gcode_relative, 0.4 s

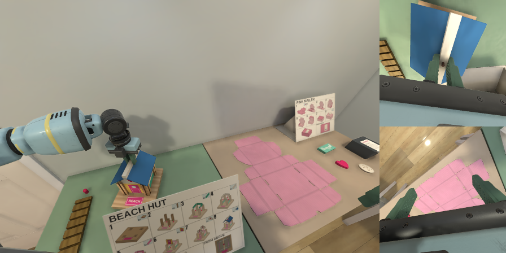R 324 -468 333, 1 -1 -100, 1 100 -1, 110. L 472 290 207, -1 0 -100, 5 -100 0, 15. Base. Head 5 38. Camera 156 8 663, 79 7 -62, 9 -100 0

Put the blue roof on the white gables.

T2 G91 G1 X1.7 Y1.2 Z-2.7 A0.0 B-0.2 C-0.3 S0.0
